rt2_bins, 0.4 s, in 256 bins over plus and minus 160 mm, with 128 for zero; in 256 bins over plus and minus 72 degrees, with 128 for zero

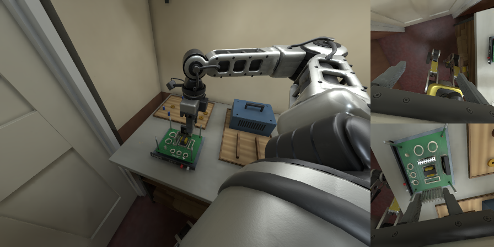R 334 -302 141, 0 0 -100, 45 -89 0, 45. L 282 192 366, 0 0 -100, 0 -100 0, 110. Base. Head -42 42. Camera 102 -56 449, 55 -50 -67, -67 -74 0

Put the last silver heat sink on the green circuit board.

0 127 128 84 128 128 128 160 128 128 128 128 128 128 0 128 128 128 128 128
